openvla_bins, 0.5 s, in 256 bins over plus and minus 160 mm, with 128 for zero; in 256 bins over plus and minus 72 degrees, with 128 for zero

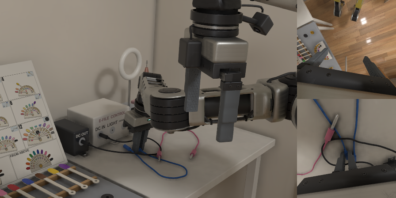R -30 142 1323, -17 88 44, -75 17 -64, 10. L 84 26 641, -5 95 31, 28 31 -91, 110. Base. Camera 555, 5 -95 -31

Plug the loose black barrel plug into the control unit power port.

146 110 111 128 128 128 0 128 128 128 128 128 128 255 128 128 128
